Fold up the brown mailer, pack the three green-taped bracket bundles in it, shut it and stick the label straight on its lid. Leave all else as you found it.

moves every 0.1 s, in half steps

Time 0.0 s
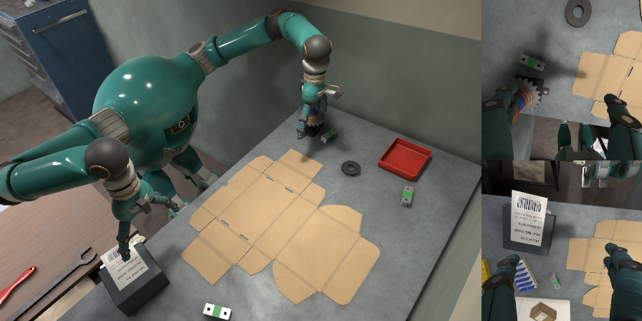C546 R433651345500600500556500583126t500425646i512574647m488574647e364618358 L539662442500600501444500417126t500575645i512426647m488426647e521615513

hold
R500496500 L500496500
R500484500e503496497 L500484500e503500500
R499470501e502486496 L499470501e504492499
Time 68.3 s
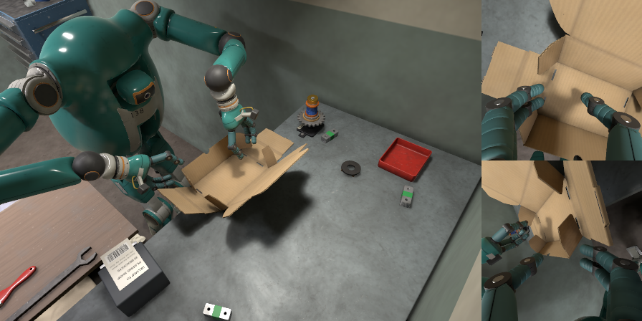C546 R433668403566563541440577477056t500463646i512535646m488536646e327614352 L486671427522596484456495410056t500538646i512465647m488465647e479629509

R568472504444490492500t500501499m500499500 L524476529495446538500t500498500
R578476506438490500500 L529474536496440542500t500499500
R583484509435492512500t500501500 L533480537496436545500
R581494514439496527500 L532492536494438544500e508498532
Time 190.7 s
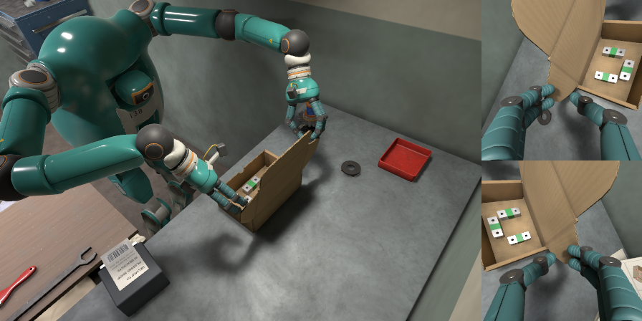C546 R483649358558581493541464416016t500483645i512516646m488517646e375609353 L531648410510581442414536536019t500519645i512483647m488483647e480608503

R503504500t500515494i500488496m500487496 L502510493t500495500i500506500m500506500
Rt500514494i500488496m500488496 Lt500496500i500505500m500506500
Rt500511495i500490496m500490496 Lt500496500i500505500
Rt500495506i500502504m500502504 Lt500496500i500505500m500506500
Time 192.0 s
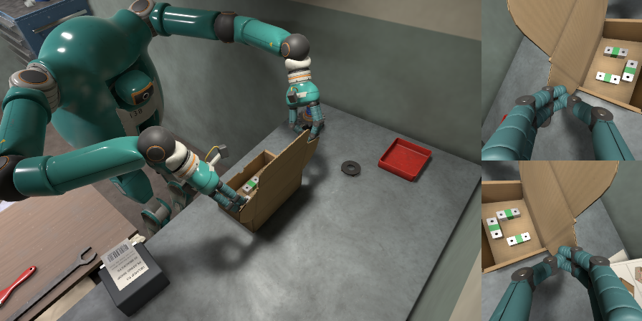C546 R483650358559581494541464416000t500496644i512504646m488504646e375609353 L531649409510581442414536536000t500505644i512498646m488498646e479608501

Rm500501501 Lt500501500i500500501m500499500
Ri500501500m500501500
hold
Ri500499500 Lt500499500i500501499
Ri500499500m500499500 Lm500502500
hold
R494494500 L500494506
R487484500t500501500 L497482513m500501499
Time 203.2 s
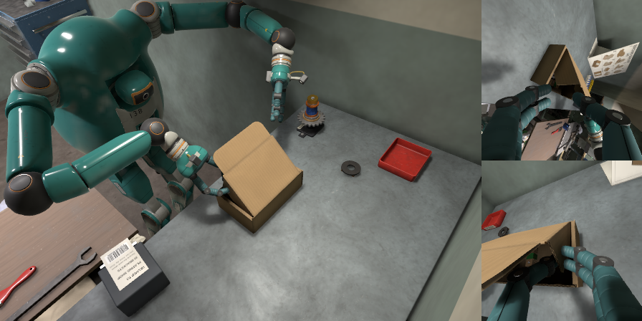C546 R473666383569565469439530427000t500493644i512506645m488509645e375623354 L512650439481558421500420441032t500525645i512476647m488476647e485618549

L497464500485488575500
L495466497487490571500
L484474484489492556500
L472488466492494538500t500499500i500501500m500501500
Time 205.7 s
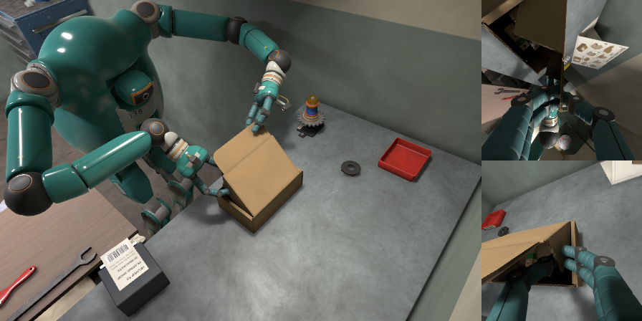C546 R473666383569565469439530427003t500490644i512508645m488511646e375623354 L495645417463534414546426451000t500507645i512493646m488493646e485627535

Rt500491500i500510500m500509500 L500500500i500522488
Rt500491501i500511501m500510501
Ri500508501m500509501
Rt500496501m500504501
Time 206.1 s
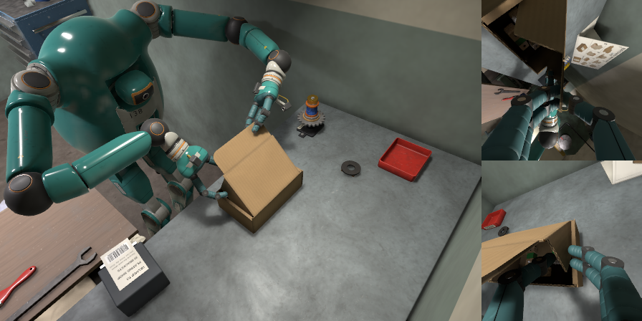C546 R473666383569565469439530427020t500482644i512518646m488520646e375623354 L495645417463534414546426451000t500507644i512493646m488493646e485627535

Ri500501501m500499501
hold
hold
R497500503
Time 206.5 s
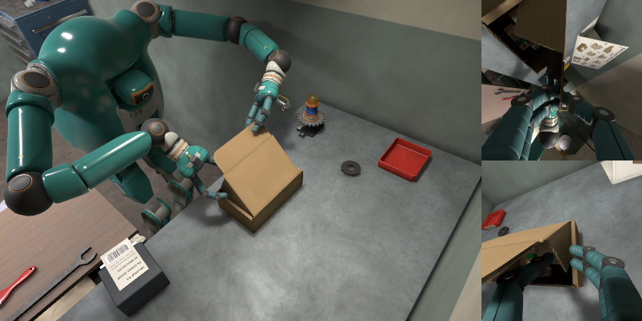C546 R473666383569565469439530427024t500479645i512520647m488521647e375623354 L495645417463534414546426451000t500507644i512493646m488493646e485627535

R494500505
R482502513
R468502521
R471500519e489512499
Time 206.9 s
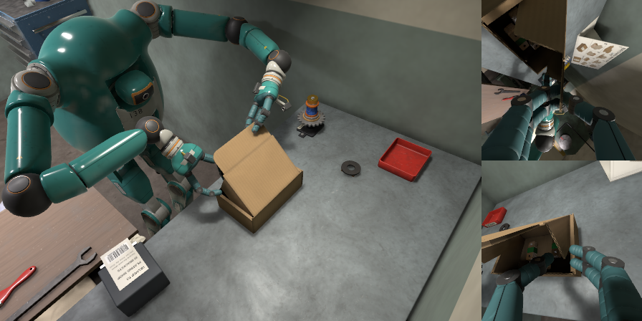C546 R468666386569565469439530427024t500479645i512520647m488520647e373624354 L495645417463534414546426451000t500507644i512493646m488493646e485627535

Re488538505
Re489560512
Re490568516
Re491568521
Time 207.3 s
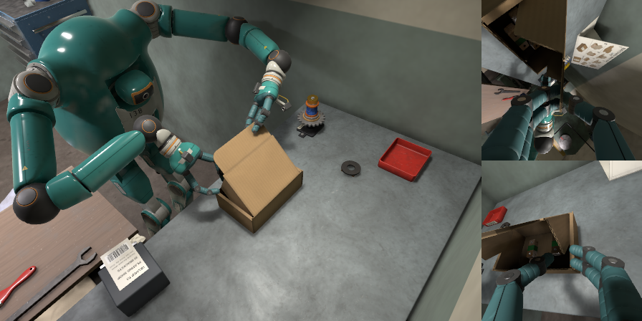C546 R468666387569565469439530427024t500479645i512520647m488520647e371634356 L495645417463534414546426451000t500507644i512493646m488493646e484627535

Re492570525
R500500500499500498500e493570529
Re496570532
Re498568538
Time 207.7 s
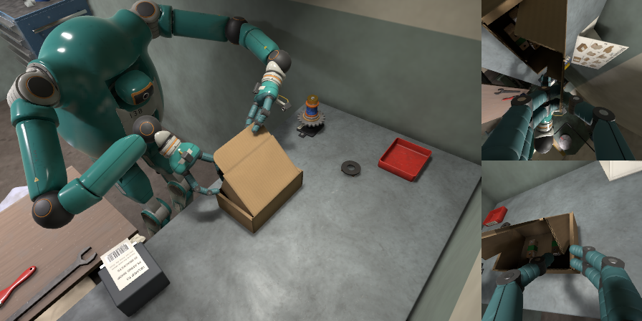C546 R468666387569565469439530427024t500479645i512520647m488520647e370649362 L495645417463534414546426451000t500507644i512493646m488493646e484627535

Re500568544
R496498495t500495500i500505500m500505500e494558542
R470502480t500486500i500514500m500513500e466534516
R448498463500498500500t500479500i500521500m500521500e436506486 L500502500498502494500
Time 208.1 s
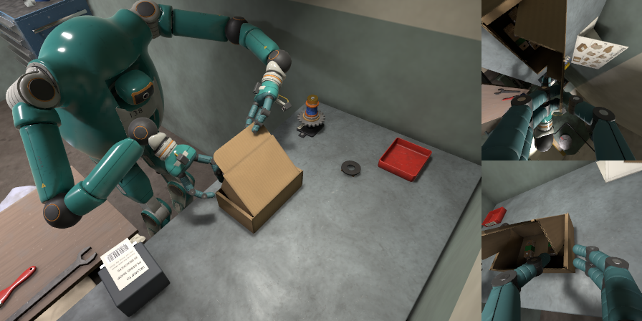C546 R463666384569565469439530427041t500470645i512528647m488528647e367661370 L495645417463534414546426451000t500507644i512493646m488493646e484627535

R443500448502494499500t500475500i500525500m500525500 L498506501491506484500
R455496444502486496500t500474500i500527500m500527499 L498510504485510473500
R480490451502468490500t500474500i500525500m500527499 L498512504480514464500
R504484465506452485500t500476500i500527498m500523499 L500514503478514458500
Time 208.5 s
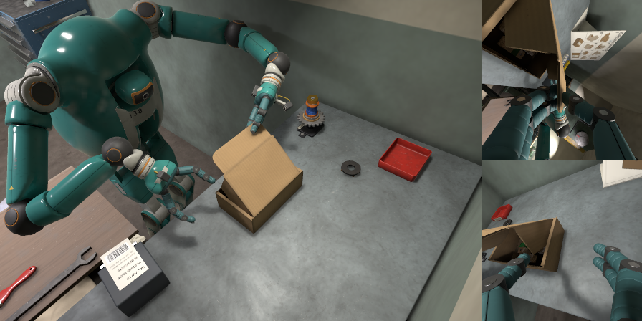C546 R456665374575563479450533420098t500442646i512557648m488557647e348656363 L494646418463533413528415456000t500507644i512492646m488494646e484630535

R520480470507446484500t500481498i500521497m500517498 L498518501478514458500
R525478474506444482500t500489498m500513498 L500520500478514458500
R526478475506444482500 L500516500479514460500t500476485i500525487m500518490
R526478475506448482500t500497499e515482490 L499516498481510461500
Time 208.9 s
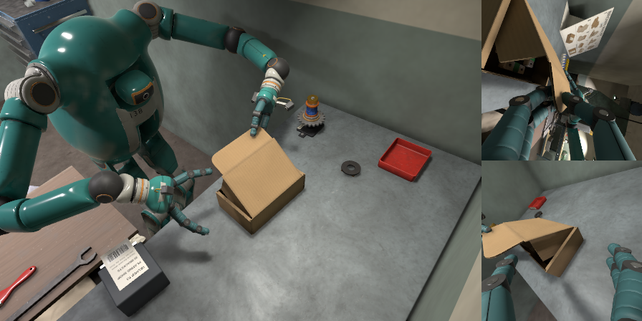C546 R461660368583552519495541409126t500423644i512577645m488578645e340645357 L494650419464530412493405471000t500507644i512490647m488495645e482636536

R526478475507446481500e544512502 L499514498479508460500i500527486m500516491
R528478477507442481500e573524509 L500516497478508458500
R529476478507442481500 L502516496477504457500
R531480481506444482500 L502516493477502454500i500529485
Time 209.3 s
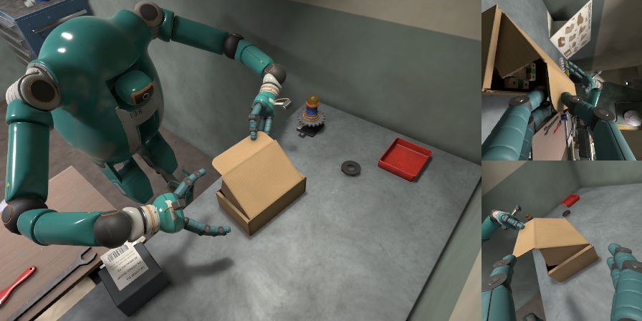C546 R467656364573539555537545419126t500421644i512577645m488578645e354648359 L495654418469526408463408486000t500506644i512489648m488495645e479643537

R532488494503456485500 L500518494479500453500
R533500511502472490500 L503516495479498453500
R528510521502486496500 L505514493481498456500t500477486i500531483
R524512522 L505512493485496463500
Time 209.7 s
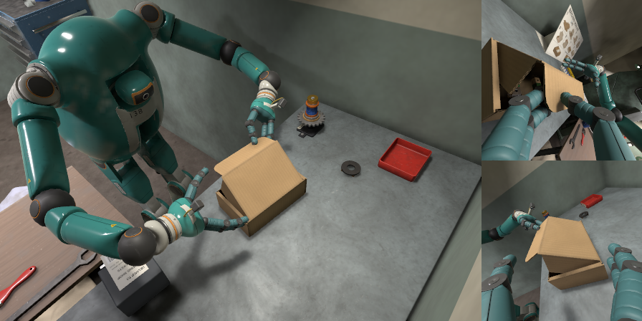C546 R474656367564533569555543429126t500421644i512577645m488578645e372646361 L496657417478521405436424498000t500506644i512488648m488495645e476650538

R516510516 L505508496489496475500
L502504499
R501502502 L502502499498500494500
hold
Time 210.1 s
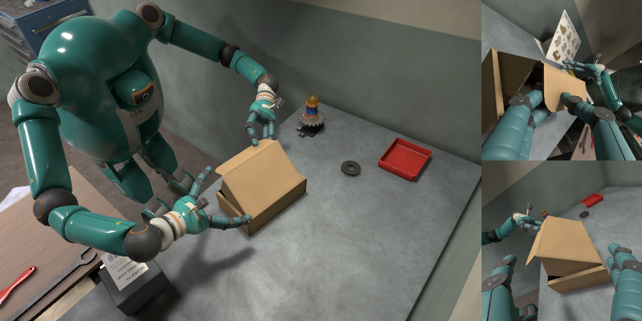C546 R475656368564534569555543428126t500421644i512577645m488578645e373647362 L496657416480519404430429500000t500506644i512488648m488495646e474653538

L501500502t500478487i500532482m500516491
hold
hold
R505506512496504501500
R511514525493508504500
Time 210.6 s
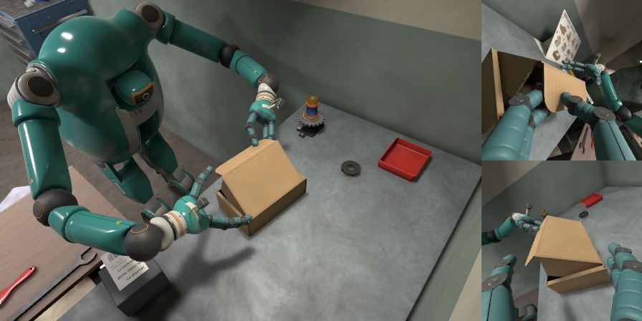C546 R476657369565535568554542427126t500421644i512577645m488578645e372647362 L496657416480519404430429500000t500506644i512488648m488495646e474653538

R514522535492510506500
R517524538491512508500 Lt500483491i500526487m500512494
R513520531491510505500 Lt500494497i500509496m500504498
R508516519493506501500 Lt500501500i500499500m500499500
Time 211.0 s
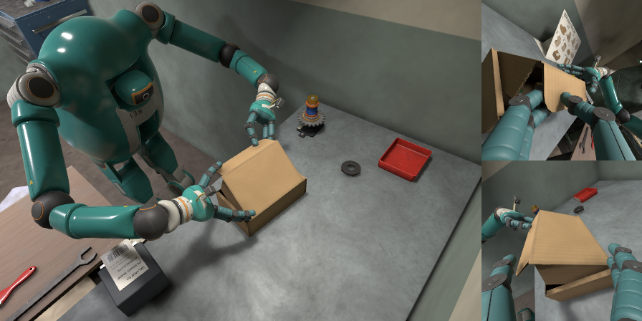C546 R479662376568542560546539420126t500421644i512577645m488578645e369650362 L496657416480519404430429500000t500506644i512487649m488494646e474653538

R505512506 Lt500502500i500498500m500498500
R503510500499500498500m500499500 Lt500503500i500498500m500497500
R502510499499500498500 L503504500t500503500i500497499m500496500
R502508499 L505502503t500506500i500498498m500494500
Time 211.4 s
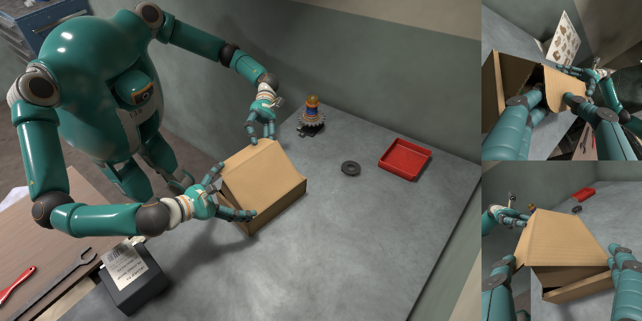C546 R480663377569543558546536419126t500420643i512577645m488578645e369651363 L496657417481519404429429500006t500511644i512484649m488491646e474653539

Rm500499500 L521500516t500506501i500500498m500495500
Rt500502501 L540500532t500506501i500501499
R502506499500500500500t500503501 L552498543t500503501i500502500m500498501
R503508497t500504502 L554492543503502497500t500500501
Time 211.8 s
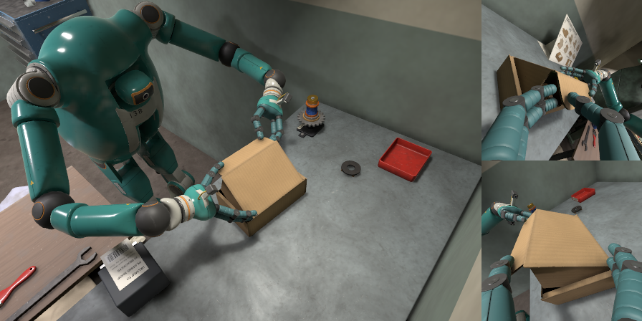C546 R480664377569542558546536419126t500418642i512577645m488577644e369651363 L504657423481519404429429500015t500517645i512484647m488487646e474652541

R503510495499500498500t500505502 L546482524508506494500
R506512492497500500500t500506503 L536468499512510490500t500498500
R507514489497500500500t500508503 L527462482515514487500
R505514491t500509504 L525458477517514486500
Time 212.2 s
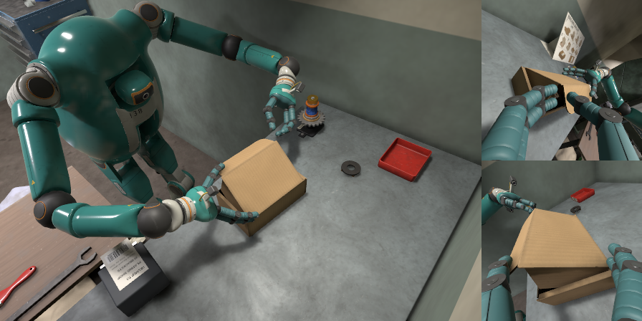C546 R481665376570543558547534418126t500417641i512577645m488577645e370651363 L512652425476528407424435500013t500516646i512485647m488486647e479643536

R505516491499502498500t500510504 L521460472518514485500
R505518491500502500500t500511505 L517462467517514483500
R504520492 L502474456516512484500
R503520495504500505500t500512505 L488486445517512486500
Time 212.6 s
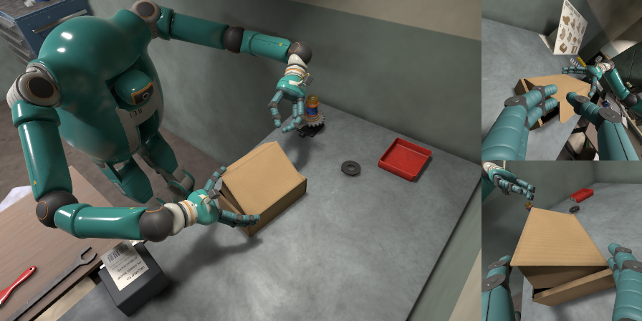C546 R481667375570542557547534418126t500418642i512577645m488579644e371652364 L515644418471542414417444501013t500516646i512485647m488486647e483629523

R503518495t500512505 L473500431515512487500
R503518495504502505500t500508504m500499501 L463508422514510488500
R502520496504502505500i500497501m500496502 L459516420512508490500
R502516496504502505500t500508504i500494502m500491504 L462514427511508488500
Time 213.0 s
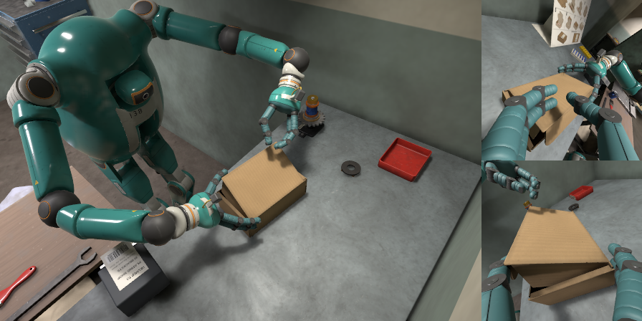C546 R482669375569542558546536419126t500419642i512577645m488582642e372652365 L507646402468554422413451502013t500516646i512485647m488486647e480622506

R503512497504500505500t500510504m500489504 L466518450508508491500
R503514497504500505500t500509504i500497501m500492503 L472522473505506493500
R503518497507500505500t500506503i500501500m500494503 L483528496503502495500
R503522497508500506500t500505502 L486526509500502497500
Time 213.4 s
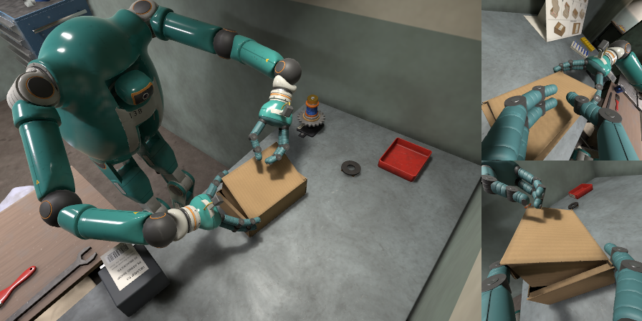C546 R482670374568542559545539420126t500419642i512572646m488581643e373652365 L501651396468559426410456504013t500516646i512485647m488486647e477622500

R503524497t500505503i500502500m500495503 L492520512497504497500
R503524497505502506500t500506503i500502499 L494514508498504494500
R502524496t500506503i500502499m500495502 L495510507498504494500
R503522497i500502499m500495502 L497510505498506494500
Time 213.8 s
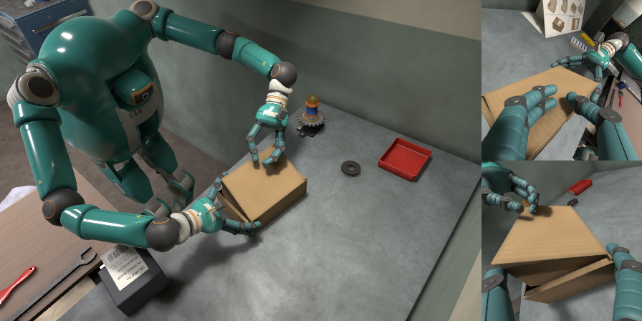C546 R482673374567543560544543421126t500415640i512575646m488582643e374652366 L499654398468559426409459507013t500516646i512485647m488486647e479625504

R503524497501500502500t500507504m500496502 L497510505496506493500
R502522499499500498500t500509505i500499500m500494502 L497512505496506493500
R501520502496502495500t500513506i500497501m500493503 L497514505496506493500
R501516502493502495500 L497512505495508491500
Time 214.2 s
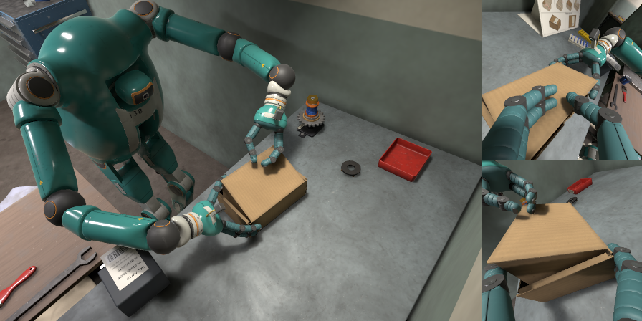C546 R482676374568542560545541420126t500414639i512575645m488582642e373654366 L498656399468559426407464512013t500516646i512485647m488486647e479627506

R500514503489502493500t500512506 L495514507497508490500
R500512506487502490500m500493503 L497514505498508491500
R500508506487500490500t500509505m500493503 L497512505496506493500
R501504504488500492500 L497510505496506493500
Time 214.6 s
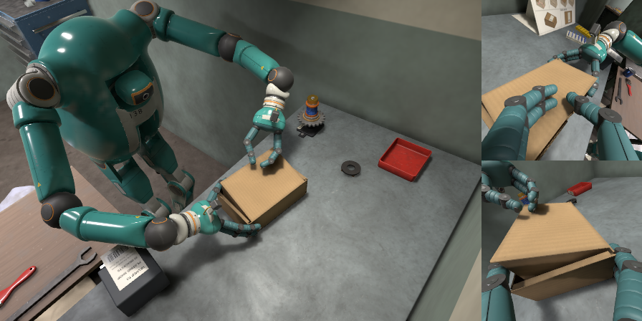C546 R481678375571543556548529417126t500419642i512576645m488580643e370656366 L497659400468559426406472519013t500516646i512485647m488486647e479630508

R501502504492502494500i500496502 L498508504
R501500504496502495500t500507503i500495502
R501500502
Ri500494503
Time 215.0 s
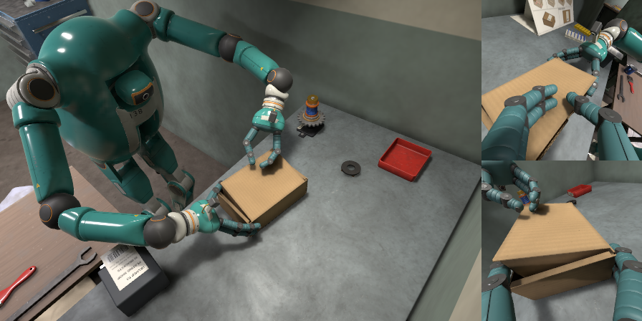C546 R481678375573543554548524416126t500420642i512576645m488579643e368657367 L496660401468559426406474521013t500516646i512485647m488486647e479630509

Rt500506503i500493503m500493503
hold
Rt500508503i500492503m500492503
Rt500509504i500491503
Rt500510505m500491504
Rt500509504i500495502
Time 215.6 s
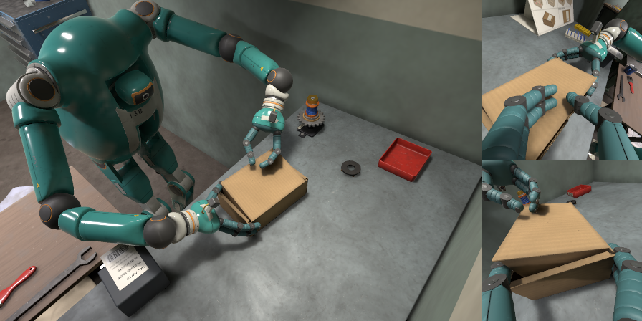C546 R481678375573543554548524416126t500421643i512574645m488578644e368657367 L496660401468559426406474520013t500516646i512485647m488486647e479630509

Rt500506503i500498501m500494503
Rt500503502i500499501m500496502 L500502500
Rt500502501i500500501m500497502
Rt500502500i500499500m500497501
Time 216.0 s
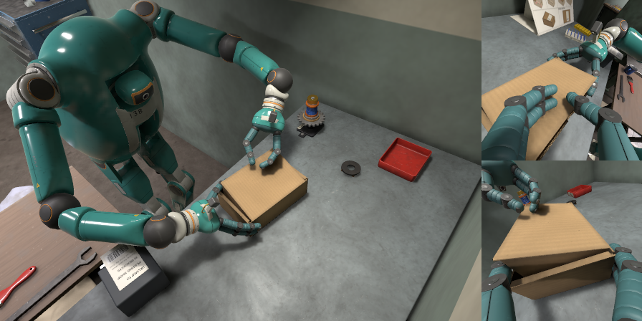C546 R481678375573543554548524416126t500419643i512578645m488580643e368657367 L496660401468559426406474520013t500516646i512485647m488486647e479630509

Rt500502501i500499501m500498501 L501502502
hold
Ri500497501
Rt500505502i500494502m500497501
Ri500496501
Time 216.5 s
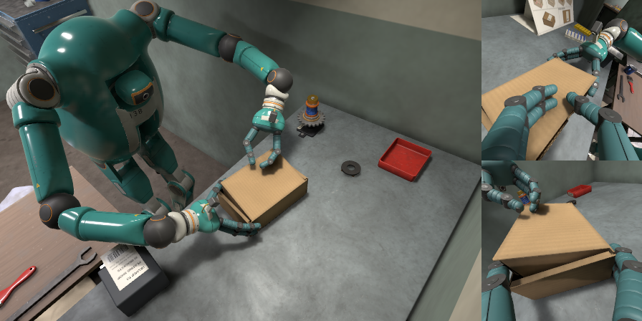C546 R481678375573543554548524416126t500418641i512577645m488580643e368657367 L496660401468559426406474521013t500516646i512485647m488486647e479630509

Rt500502501i500500501m500499500 L501502502499500498500
Rt500499500i500502500m500501500 L501504502
Rt500497499i500503499m500502499 L503504503499500498500m500499500
Rt500497498i500503498m500503498 L503506503500500497500
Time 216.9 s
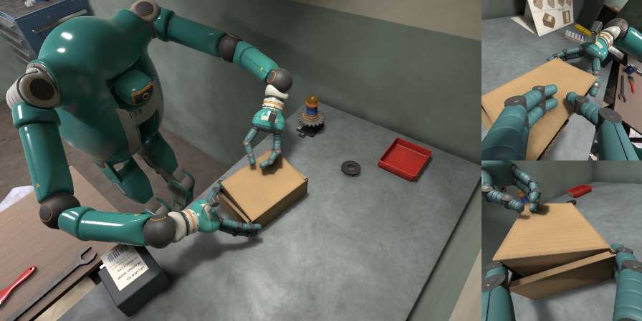C546 R481678375573543554548524416126t500415640i512580644m488582642e368657367 L496660401468559425405476521012t500516646i512485647m488487646e479631510

R496496495t500497497i500504497m500504497 L504506505500500497500
R487488490t500492494i500510493m500509494 L504506505i500501499m500498500
R473478481t500493494i500510492m500508494 L503508503499504496500
R460468471t500496497i500507495 L498512504496506493500m500497501
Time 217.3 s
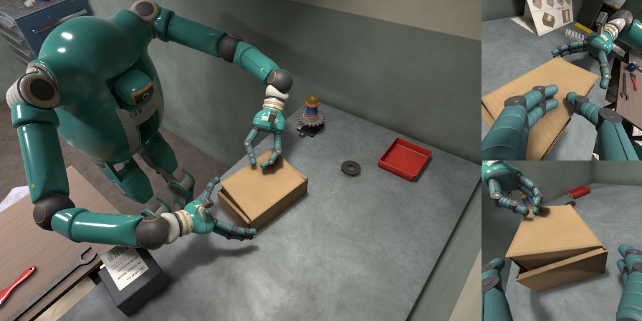C546 R478675373573543553548524416126t500409635i512588638m488589637e365656365 L497661402469559425405478522011t500516646i512486646m488488646e479631510

R456464469m500502498 L495522507494510487500m500496501
R460466471i500501499 L495532509492516478500
R473478481 L495536509491518476500m500495502
R488488489 L496534508492516481500
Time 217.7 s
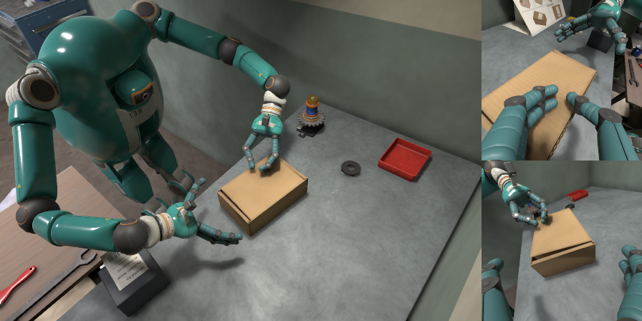C546 R469668367573543553548524415126t500408634i512591636m488591636e358653362 L495668404469559425406494534012t500516646i512486646m488487646e479635513

R495498497 L498526504494512487500
R499498498 L498512501498506491500
L500492500499502496500
L500472500
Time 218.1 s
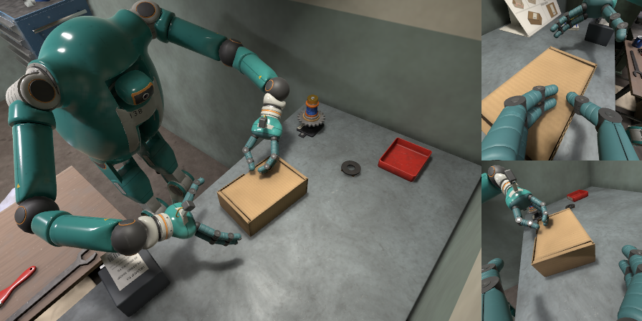C546 R469668366573543554548524416126t500408634i512591635m488591636e358652361 L495669404469559425408500538013t500516646i512486646m488484647e478637513

L499458498m500499500
R500500500 L499456498m500502499
L500470500
L500486500
